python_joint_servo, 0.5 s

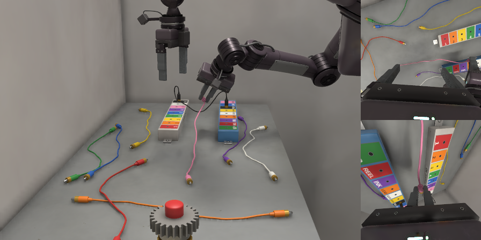R joints 29 23 -46 104 -8 -97 -60, 565 -132 121, 54 -32 -78, 82 41 40, 13. L joints 118 15 -120 78 -74 31 150, 561 97 240, 0 0 -100, 0 -100 0, 110. Torso joints 793. Base. Camera 27 1117 437, 43 -86 -28, -89 -45 -1
right.servo_j([0.505, 0.410, -0.798, 1.821, -0.135, -1.689, -1.053])
right.gripper.move(0.013)
left.servo_j([2.060, 0.260, -2.102, 1.357, -1.286, 0.540, 2.619])
left.gripper.move(0.110)
torso.move(0.793)
base.move(0.000, 0.000, 0.000)

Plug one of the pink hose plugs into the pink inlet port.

right.servo_j([0.400, 0.631, -0.717, 1.968, 0.207, -1.561, -0.546])
right.gripper.move(0.000)
